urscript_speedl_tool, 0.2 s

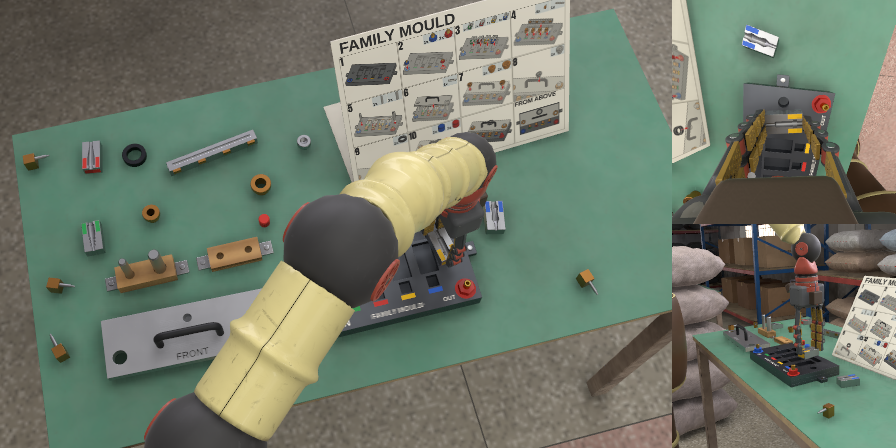R 187 1338 565, 1 100 0, 39 0 -92, 55. Base. Camera 1433, 1 91 41, 100 -1 0

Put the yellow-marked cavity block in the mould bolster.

speedl(in_tool([-0.233, -0.042, 0.010, -0.02, 0.00, 0.49]), a=5)
rq_move(166)
set_base([0.000, 0.000, 0.00])
